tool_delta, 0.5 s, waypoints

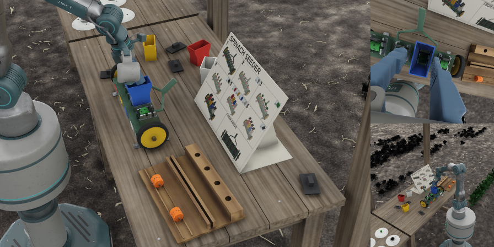R -202 992 1413, 26 96 9, 33 -1 -94, 56. Base. Camera 1196, -3 64 76, 100 5 0

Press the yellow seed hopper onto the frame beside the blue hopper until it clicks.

R543400505509493464500 B500501500
